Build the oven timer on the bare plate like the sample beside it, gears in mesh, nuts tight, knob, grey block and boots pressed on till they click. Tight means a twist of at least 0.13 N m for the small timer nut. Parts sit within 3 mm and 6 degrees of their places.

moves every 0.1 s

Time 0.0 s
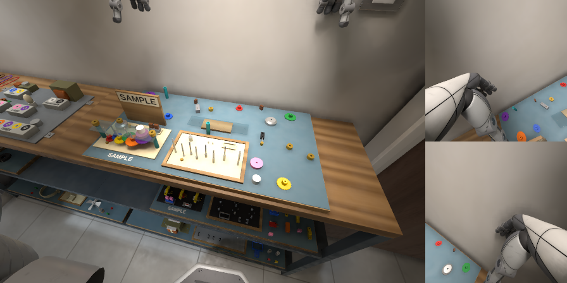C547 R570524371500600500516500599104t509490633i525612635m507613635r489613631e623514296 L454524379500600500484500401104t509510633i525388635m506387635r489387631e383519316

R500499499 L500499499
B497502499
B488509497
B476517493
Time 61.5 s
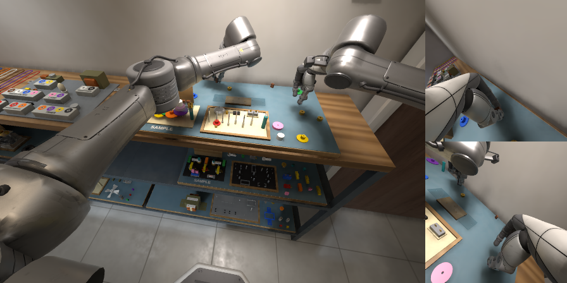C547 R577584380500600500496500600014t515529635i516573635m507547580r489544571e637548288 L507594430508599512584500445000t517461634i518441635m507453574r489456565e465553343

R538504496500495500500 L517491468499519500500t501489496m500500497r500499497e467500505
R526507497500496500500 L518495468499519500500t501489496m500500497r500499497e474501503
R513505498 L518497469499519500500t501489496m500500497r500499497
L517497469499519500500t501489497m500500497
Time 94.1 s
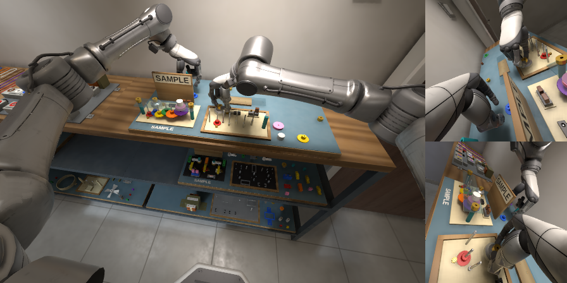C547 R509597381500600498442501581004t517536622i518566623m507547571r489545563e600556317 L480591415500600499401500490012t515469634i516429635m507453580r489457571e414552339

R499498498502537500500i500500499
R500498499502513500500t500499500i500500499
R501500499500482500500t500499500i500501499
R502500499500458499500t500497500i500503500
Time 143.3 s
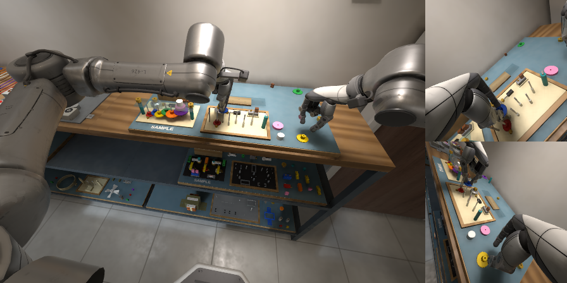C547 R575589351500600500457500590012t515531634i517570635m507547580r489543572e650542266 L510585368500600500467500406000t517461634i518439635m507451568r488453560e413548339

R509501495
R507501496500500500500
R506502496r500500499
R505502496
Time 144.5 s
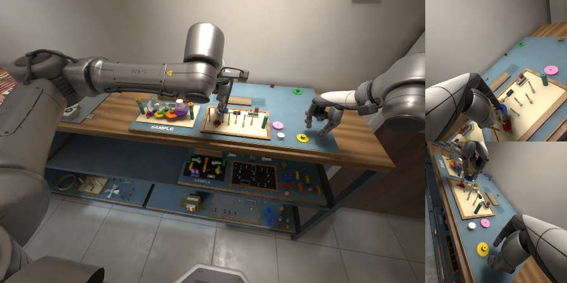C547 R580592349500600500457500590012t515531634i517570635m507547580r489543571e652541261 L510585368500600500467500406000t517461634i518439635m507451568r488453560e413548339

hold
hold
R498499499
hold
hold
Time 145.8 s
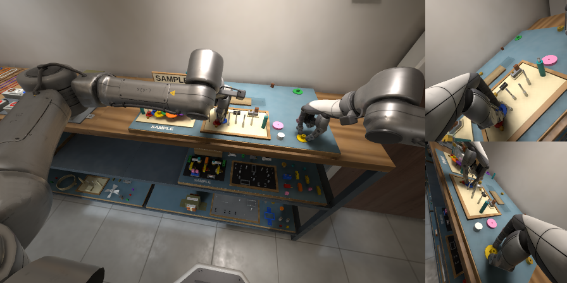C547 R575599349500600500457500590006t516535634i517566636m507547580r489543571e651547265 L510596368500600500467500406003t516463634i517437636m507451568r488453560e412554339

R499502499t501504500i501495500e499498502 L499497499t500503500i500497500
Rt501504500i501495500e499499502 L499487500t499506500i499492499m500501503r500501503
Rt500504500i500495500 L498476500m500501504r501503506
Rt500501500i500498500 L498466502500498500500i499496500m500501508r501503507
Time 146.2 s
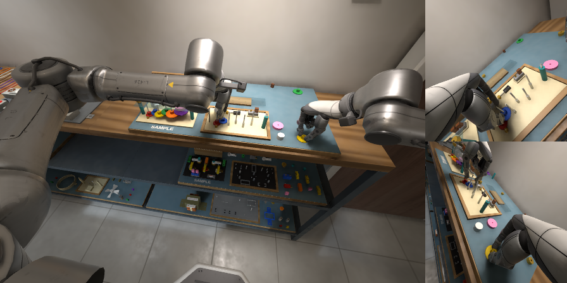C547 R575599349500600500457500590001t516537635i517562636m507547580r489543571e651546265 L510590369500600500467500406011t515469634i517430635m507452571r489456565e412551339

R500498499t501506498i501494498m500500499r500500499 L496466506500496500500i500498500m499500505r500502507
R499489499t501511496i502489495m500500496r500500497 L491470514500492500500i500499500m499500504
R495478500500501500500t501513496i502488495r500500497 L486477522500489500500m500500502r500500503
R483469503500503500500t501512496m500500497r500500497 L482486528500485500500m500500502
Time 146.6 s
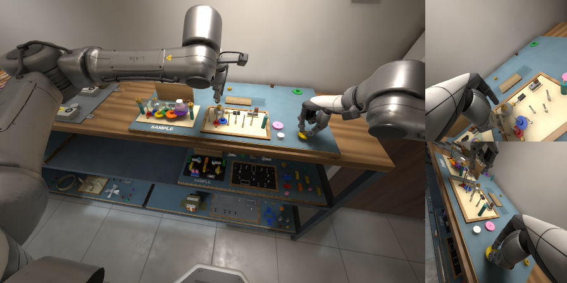C547 R574595349500600500457500590000t517539634i518560635m507547577r489544569e650544265 L507579374500600500477500403013t515469634i517429635m507453576r489457570e412544339

R471465506500506500500t501508498i501492498m500500497r500500497 L480493532500483500500m500500502e501492500
R461470509500508500500t500505499i500496499m500500497r500500497 L479497534500483500500m500500502r500500501
R454477511500509499500t500506498i500494498m500500497r500501497 L479498534501482500500m500500502
R450483512500510499500t500508497i501492497m500500497r500501497 L479499534501482500500m500500502
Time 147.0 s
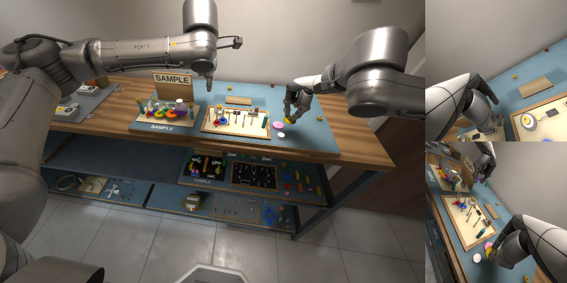C547 R557582354500600499469501595000t517539634i517560635m507548573r489544564e643542280 L498577390500600499506499400013t515469634i517428635m507453579r489457571e413541339

R449486511500510500500t501509497i502491497m500500497r500501497e462497551 L479500534501482501500
R449486511501510500500t501511497i502490497m500500497e459495548 L479500534501482501500m500500501
R450486511501510500500t501512496i502489496m500500497r500501498e456494545 L479500533501482500500
R450487510501510500500t501512496m500501498e452493542 L479499534501482500500
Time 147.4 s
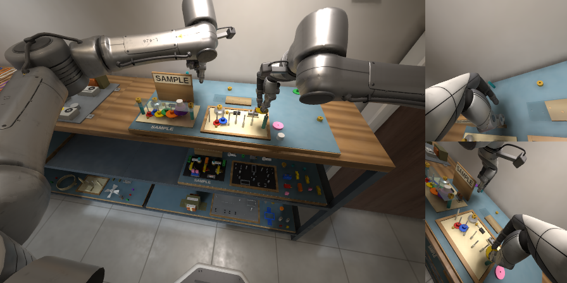C547 R539578358500600500482500598000t517539634i518560635m507548569r489545562e626540300 L490578403500600499529499404013t515469634i517428635m507453580r489457571e417541340

R450490511500510500500t501512496i502488495m500501498r500501499e451493538 L480499534501482500500
R452499511500510500500t501512496r500501499e450498534 L480499534501482501500
R457508509501509500500t501512497e454505528 L480500534501482501500
R472517505501506500500t501512496e472511517 L481500533501482501500
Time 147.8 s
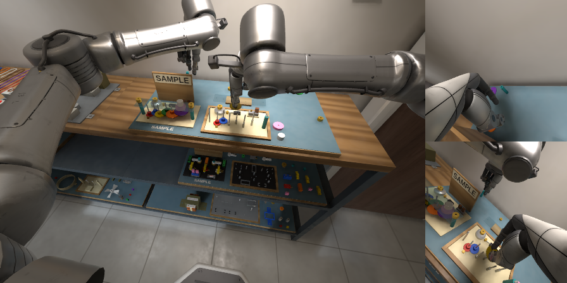C547 R517578363500600499497501600000t517539634i519559635m507549568r489546560e606538315 L480578420500600499556499417013t515469634i517428635m507453580r489457571e425541342

R488520501t501512496i501489496 L482500532501482500500
R498514499t501512496 L484501531501483500500
Rt500508498i500493498 L484504529501485501500
R501500499t500505499i500495499m500500501r500500501 L487509522502488501500
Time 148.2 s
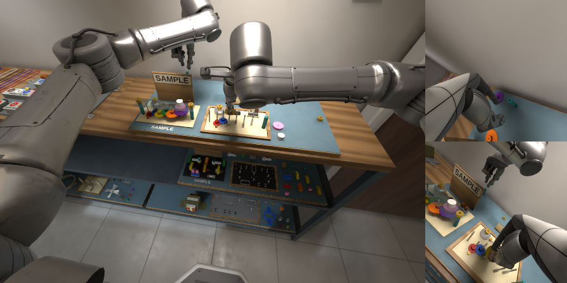C547 R515583364500600500498500600000t517540634i518560635m507549568r489546560e602542317 L473579433501600498574498432013t515469634i517428635m507453580r489457571e437541344

Rm500499502 L491513515502491501500
Rm500499503r500499502 L495510507
Rr500499502
hold
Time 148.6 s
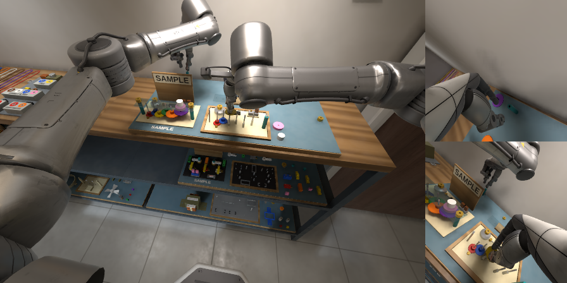C547 R515583364500600500498500600000t517539634i517560636m507548570r489545562e603542316 L471583436500600500577500437013t515469634i517428635m507453580r489457571e442543344

hold
hold
hold
R501500499 L502499498
L502499498
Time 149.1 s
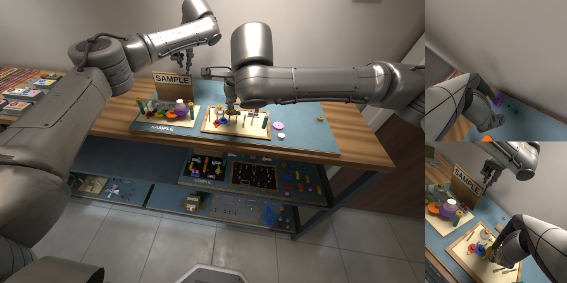C547 R516583364500600500498500600000t517539634i517560636m507548571r489545563e603542316 L471583436500600500577500437013t515469634i517428635m507453580r489457571e442543344

R501499499
hold
hold
R499500500
R498501501
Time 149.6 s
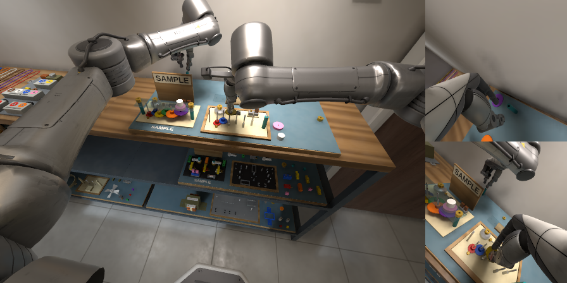C547 R516583364500600500498500600000t517539634i517560636m507548571r489545563e603542316 L472583437500600500577500437013t515469634i517428635m507453580r489457571e442543345

R498502501
R499502500
R500502499
R500502498
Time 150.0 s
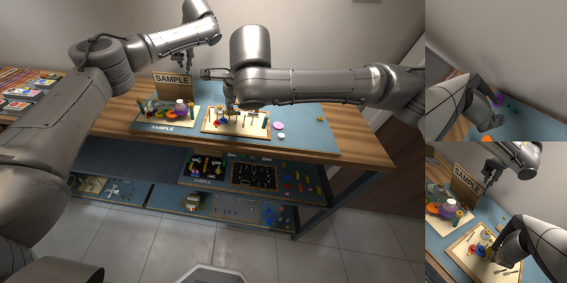C547 R515584365500600500498500600000t517539634i518560636m507548571r489545563e602542317 L472583437500600500577500437013t515469634i517428635m507453580r489457571e442543345

Rt500506498i501494498m500500501
Rt500507497i501492497m499500500
Rt500509497i501491496m500501499r500501499
Rt500510497i501490496m500501498r500501498
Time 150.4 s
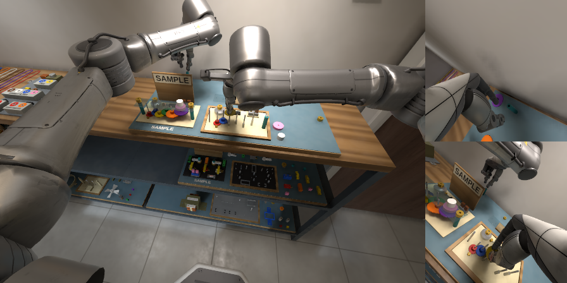C547 R515584365500600500498500600000t517539634i517560635m507548571r489546563e602543317 L472583437500600500577500437013t515469634i517428635m507453580r489457571e442543345

Rt501512496i502489496m500501498
R500498499t501513496i502489496m500500498
R500496499t501512496r500500499
R500496498t500510497i501490497
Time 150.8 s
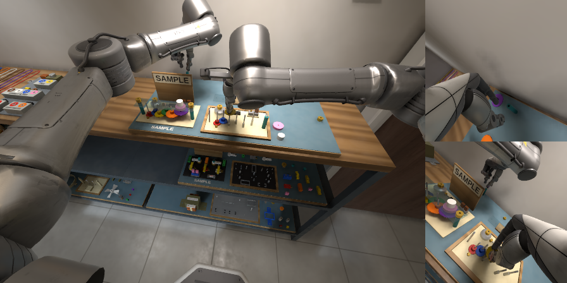C547 R515584364500600500498500600000t517540634i518560635m507549568r489546561e602542317 L472583437500600500577500437013t515469634i517428635m507453580r489457571e442543344

R499498497t500506498i501494498
R499500498t500504499i501495499m500500501r500500501
R500502499t500504499i501495498m500499502r500499502
R500502499t500505499
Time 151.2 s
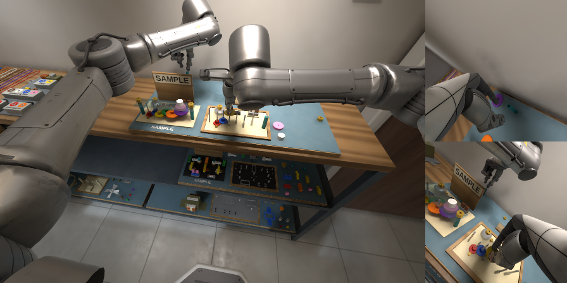C547 R515584364500600500498500600000t517539634i518560635m507548570r489546562e602543317 L472583437500600500577500437013t515469634i517428635m507453580r489457571e442543345

R500502498t500506498m500500502r500499502
Rt500506499m500500501
Rt500506499
Rt500505499
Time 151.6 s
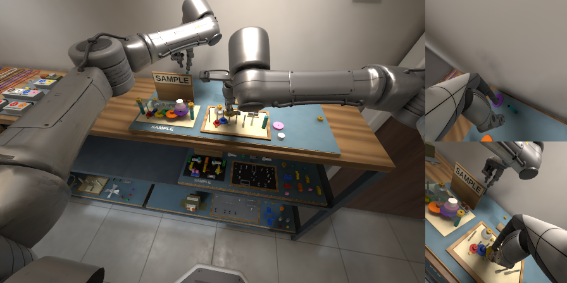C547 R515585364500600500498500600000t517539634i518560635m507548571r489545563e602543317 L472583437500600500577500437013t515469634i517428635m507453580r489457571e442543344

Rt500505498
Rt500505498
R500500499t500506498 L500500499
R500509499t500505499 L502505506
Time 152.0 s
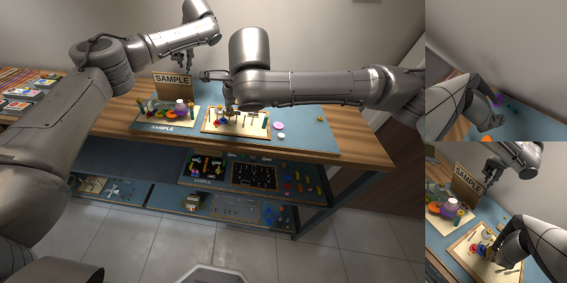C547 R515585364500600500498500600000t517539634i518560635m507548571r489545563e602543317 L472583437500600500577500437013t515469634i517428635m507453580r489457571e442543345

R500519499t500504499i501496499 L504510513
R501524499t500502500i500498500 L505515511
R501522499t500499500i500501500 L503518504
R500513499 L500519499t501496500i500504500
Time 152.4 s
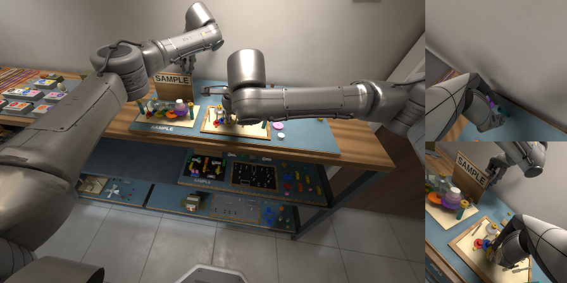C547 R514594364500600500498500600000t517538634i518561636m507548571r489545563e602549317 L473589441500600499577499437013t515469634i517428635m507453580r489457571e451546344

Rt500499500i500501500 L499517498
Rt500499500i500501500 L500511498i500504500
R501498499t499497500i499503500 Lt500497500i500504500
R501487499t499494500i499507500m500500502r500499502e500491501 Lt500497500i500504500
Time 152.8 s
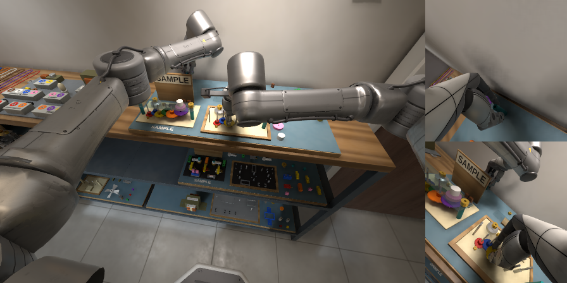C547 R515595364500600500498500600003t516536634i517563635m507548571r489545563e602550317 L473594441500600500577500437005t516465634i517434635m507453580r489457571e451549344

R501474499i499507500m500499506r500499505e500482500 Li500504500e507501500
R507463503i499506500r500499506e505476497 Lt500497500i500504500
R516460509m499500505r500499505 Lt500497500i500504500
R530471518t500499500 Lt500501500i500501500
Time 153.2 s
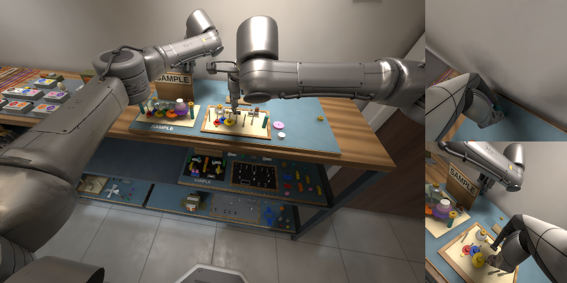C547 R518581366500600500498500600010t515532634i517570635m507547577r489544569e605540315 L473594442500600500577500437002t516463634i517437636m507453580r489457571e451549345

R540487524m500500502r500500502 L500498497t500496498i501505498m500500499r500500499
R545498527m500500502 L501490496t501491497i502509496m500500497r500500497
R545503527 L501480494500501500500t501487496i502511496e499487499
R545506526 L504472484500505500500t501488497m500500497r500500497
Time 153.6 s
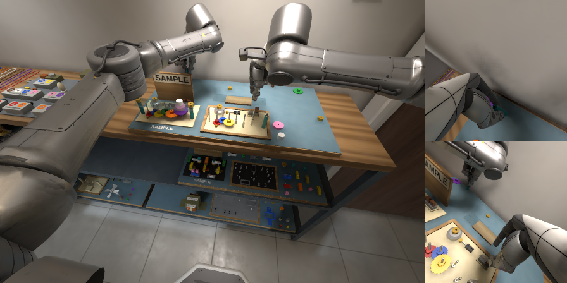C547 R538579379500600499498501600011t515531634i516570635m507547580r489544571e614540309 L473588440500600500576500436000t517462634i518438635m507453577r489457569e449546344

R545506526m500500501 L508468472500509500500t501488497m500500497r500500497
R544506527501501500500e515504489 L512474461500512500500t501489497m500500497r500500497
R544505527 L515483454499515500500t501490496m500500497r500500497
R544506527 L516490451498517499500t501490496m500500497r500499497
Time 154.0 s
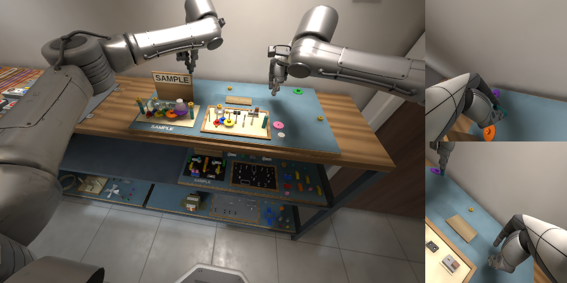C547 R557582391500600499499501600011t515531634i516570635m507547580r489544571e622542304 L479579424499600501563501422000t517461634i518438635m507452574r489456565e431542343

R545507527 L517493450498517499500t501490496m500500497r500499497
R545506527 L517494450499517500500t501490497m500500497r500499497
R545506527 L518495450499517500500e478498494
R544505527 L518495450498517500500t501490497m500500497r500499498
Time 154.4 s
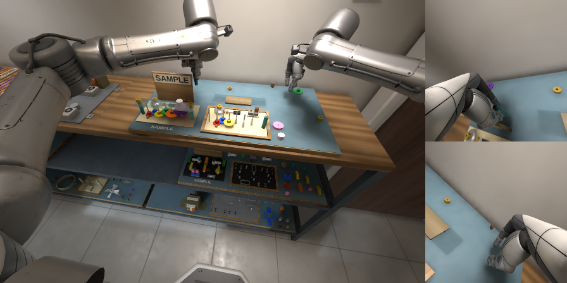C547 R576586403500600499499501600011t515531634i516570635m507547580r489544571e625544302 L487577403500600501542501409000t517462633i518438635m507452570r489455562e418542340

R544505527 L518494450498517500500
R544507527 L517494450498516500500
R542508526 L517494451498516500500
R533509520 L517495451499517500500e492497497
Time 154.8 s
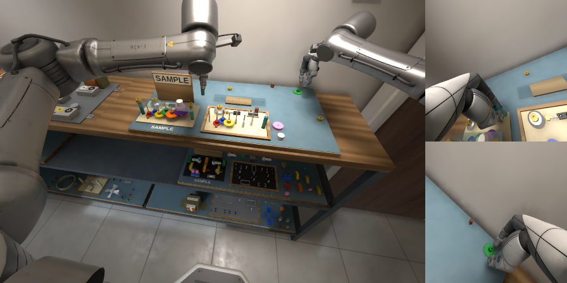C547 R593589413499600499499501600011t515531634i516570635m507547580r489544571e623546304 L493575385500600501522501402000t517462633i518438635m507452568r489454561e413541339

R522510513 L517497453499517500500
R510507507 L513500461498513499500
Re495500504 L509503472498509499500
L505503485499505500500
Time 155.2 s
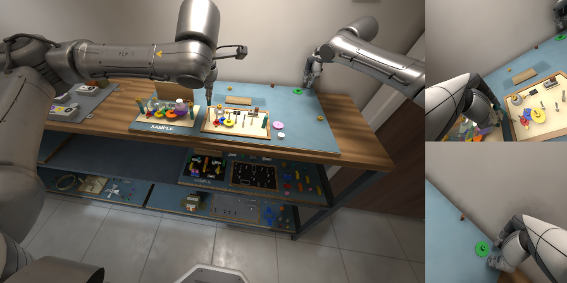C547 R599592417500600500499500600011t515531634i516570635m507547580r489544571e621548305 L499576369500600500502500400000t517462633i518438635m507452568r489454561e411540338

L502501494
hold
hold
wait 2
R499498498 L499499499
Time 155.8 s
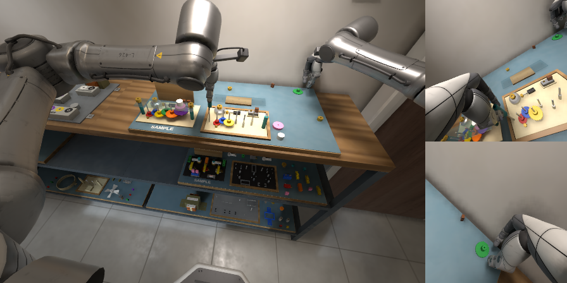C547 R599592417500600500499500600011t515531634i516570635m507547580r489544571e621547305 L499576368500600500501500400000t517462633i518438635m507452568r489454561e411541338

hold
R499498498
L499499499
hold
R499499499
L499500500
L498502501
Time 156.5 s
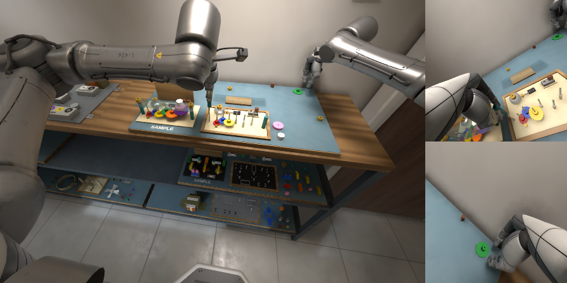C547 R599591417500600500499500600011t515531634i516570635m507547580r489544571e621547305 L499576369500600500501500400000t517462633i518438635m507452568r489454561e411541338

L498503501
L499503500
L500502499
L500502499
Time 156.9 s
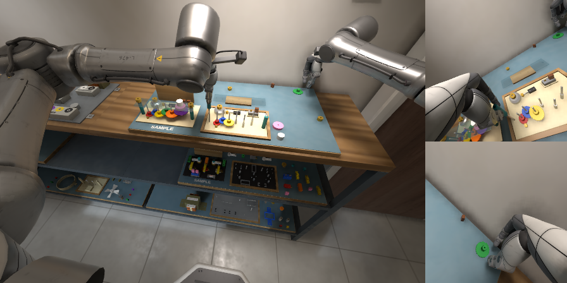C547 R599591417500600500499500600011t515531634i516570635m507547580r489544571e621547305 L499578369500600500501500400000t517462633i518438635m507452568r489454561e411542338

hold
hold
L500500499
hold
hold
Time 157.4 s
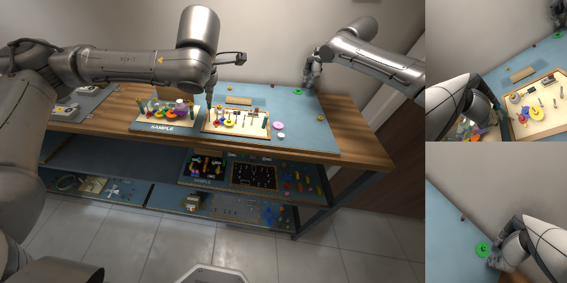C547 R599591417500600500499500600011t515531634i516570635m507547580r489544571e621547305 L499578369500600500501500400000t517462633i518438635m507452568r489454561e411542338

R494503502 L499508499
R489507504 L499518499
R488511505 L499524499
R491513503t500502500i500498500 L499525499t501492498i501508498m500499499r500499500
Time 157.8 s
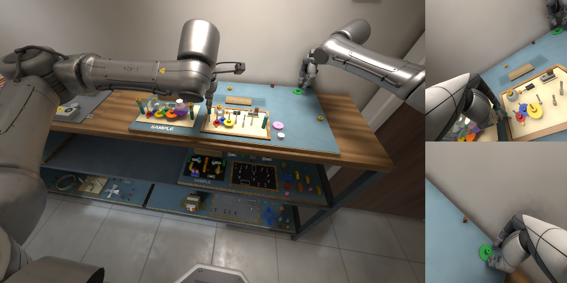C547 R596594419500600500499500600011t515531634i516570635m507547580r489544571e618549307 L499585369500600500501500400000t517462633i518439635m507452568r489454561e410546338

R496513501t501505500i500495500 L499523499t500497499i500502499m500499500
R498511500t501505500 L500519499t500499500i500499500m500500501r500501500
R499506499t501505500i501495500 L500511499t500500499m500501501r500501500
Rt501505500i501495500 Li500499500
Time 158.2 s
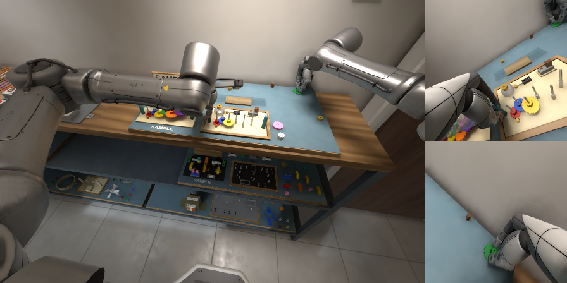C547 R595599420500600500499500600005t516536634i517566636m507547580r489544571e617552308 L499592369500600500501500400002t516463634i517437635m507452569r489454561e410552338

Rt501504500i501495500 Lt500501500i500499500
Rt501504500i500495500 L499497499t500503500i500497500
Rt500503499i500496499 L499486499t499506500i499493500m500500502r500501503
R499497498t501508497i501492497m500500497r500500498 L499472500500501500500t499505500m500501505r500501506
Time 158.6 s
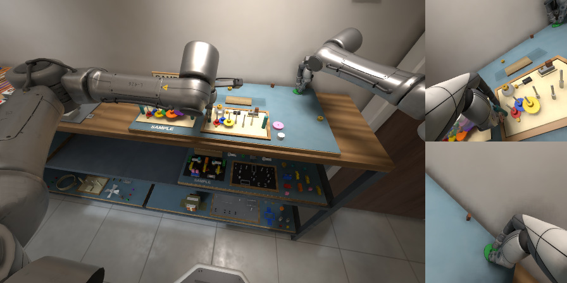C547 R595599420500600500499500600000t516538635i517562636m507547580r489544571e618552308 L499591369500600500501500400007t516466633i517434635m507453569r489455561e410551338

R498489497t501513495i502488495r500500497 L497462503500505500500r500500507e494477498
R494480494t501513495m500500496r500500497 L492459508500509500500t500500501m499500508r500501506e488474494
R482474486t501514496i502488496m500500497r500500497 L487465513500513500500r500501505
R470474478t501513496m500500497r500500497 L484476516500517499500
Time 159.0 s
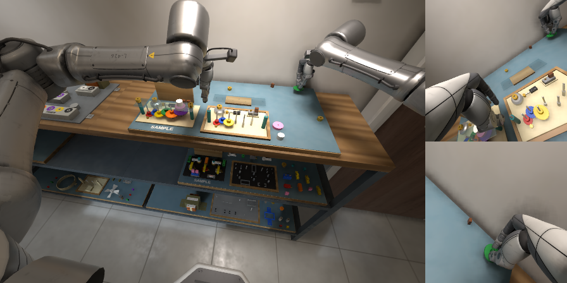C547 R591593417500600500499500600000t517540634i517562635m507547576r489544568e619548306 L496576373499600500489500401012t515469634i517429635m507453578r489457569e405541335

R463480473t501513496i502487496m500500497r500500497 L483486517500518499500m500500502
R459487470t501512496m500500497r500501497 L483490518500518500500
R458491468t501512496m500500497r500501497e504493496 L484493518500519500500m500500501
R458492468t501512496m500500497r500501497 L484494518500519500500
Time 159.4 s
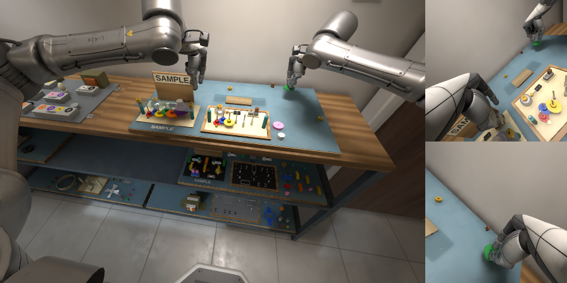C547 R575586405500600501499499600000t517540634i517562636m507547573r489545564e623545303 L489570380499600499463499407011t515469634i517429635m507454579r489457571e396540331

R458492468t500512496i502487495m500500497r500501497 L484494518501518499500e485501491
R457492468t500512496m500500497 L484493518501518499500e489497493
R457493468t500513496m500501497r500501498 L484495517500519500500
R457494468t500513496r500501499 L484496517500519500500
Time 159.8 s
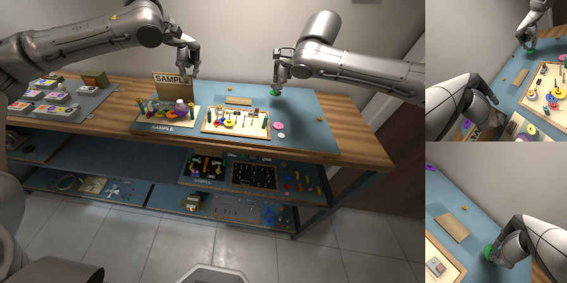C547 R558584392500600501499499600000t517539634i517561635m507548569r489546561e623543304 L482569389499600499439499421011t515469634i517429635m507453580r489457571e391540327

R457492468t500513496 L484494518501518500500
R458492468t501513496 L484493518501518500500
R458492468t501513496 L484494517500518500500
R458493468t501513496 L485494517500519500500
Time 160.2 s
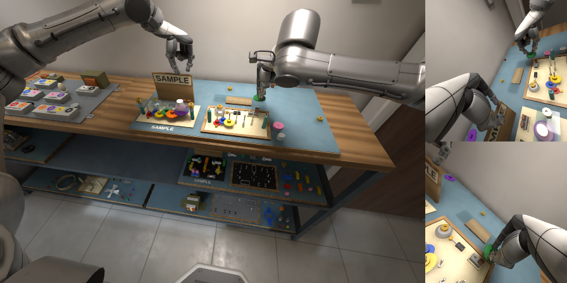C547 R540581379500600501499499600000t517539634i517561635m507549568r489546560e618542308 L476567397500600499420499440011t515469634i517429635m507453580r489457571e391540327

R458495469t500513496 L485494518500519500500
R461498471t500514496 L484494518501519500500
R471505477t500514496 L484494517501518500500
R482510485t500514496 L485494517501518500500
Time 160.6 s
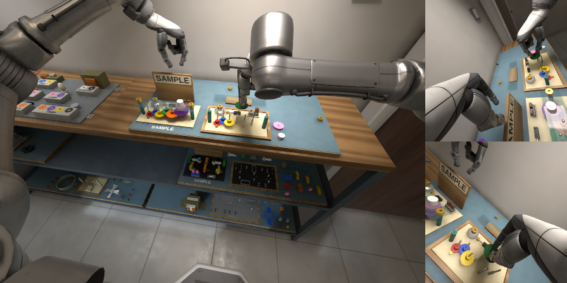C547 R524581368500600501499499600000t517539635i517561635m507549568r489546560e610541313 L469565405500600500407500464011t515469634i517429635m507453580r489457571e396540330

R492508492t500513495 L486495517500519501500
Rt500513495 L486497518500519501500
Rt500513495 L486501517500518501500
R500499499t500513496 L486508516501518501500
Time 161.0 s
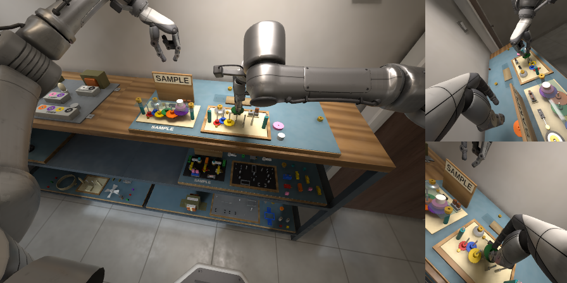C547 R522583366500600500499500600000t517539634i517561635m507549568r489546560e608543314 L462564412500600499400500491011t515469634i517429635m507453580r489457571e407539336

Rt500513496 L488521512501515501500
Rt500513496 L492535508500510501500
Rt500513496 L496546504500505501500e511520505
Rt500513496 L499548501e501522500
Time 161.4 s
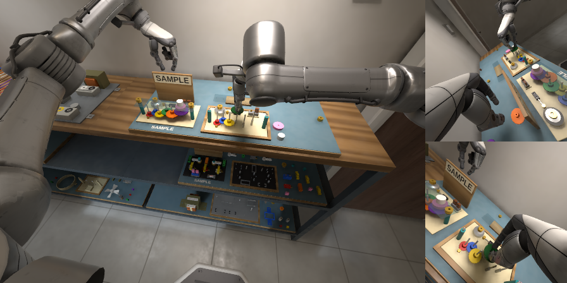C547 R522583366500600500499500600000t517539634i517561635m507549568r489546560e608543314 L458578417500600499400500507011t515469634i517429635m507453580r489457571e415543339

Rt500514496 L500540498
Rt500514496 L500529497
Rt500513496 L501515498
Rt500513495
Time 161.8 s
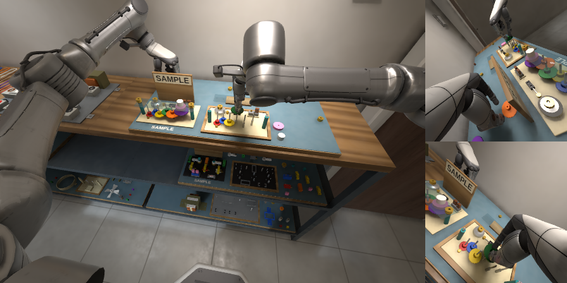C547 R522583366500600500499500600000t517539635i517561635m507549568r489546560e608543314 L458592417500600499400500507011t515469634i517429635m507453580r489457571e413550339

Rt500513495 L501499498
Rt500513495
Rt500513496
Rt500513496
R502499499t500513496 L501498498
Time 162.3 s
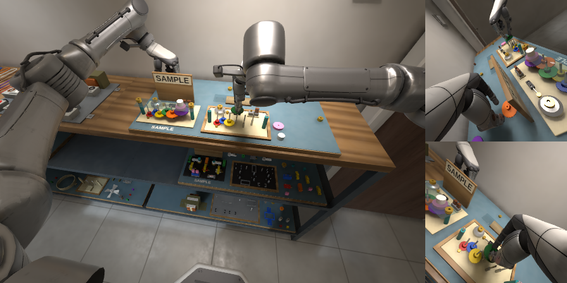C547 R522583366500600500499500600000t517539634i517561635m507549568r489546560e608543314 L458592417500600500400500507011t515469634i517429635m507453580r489457571e413550339

R502500499t500514496 L502498498
Rt500514496
Rt500513496
R501499499t500513496
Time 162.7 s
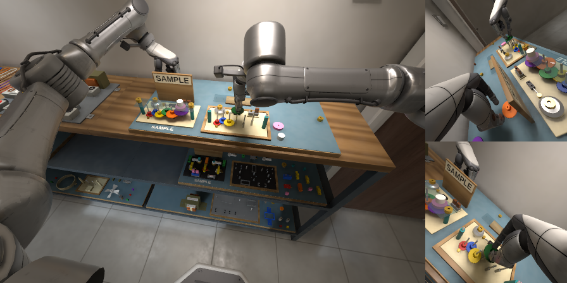C547 R522583366500600500499500600000t517539634i517561635m507549568r489546560e608543314 L458592417500600500400500507011t515469634i517429635m507453580r489457571e413550339

Rt500513495
Rt500513495
R501500500t500513496
R502501500t500513496
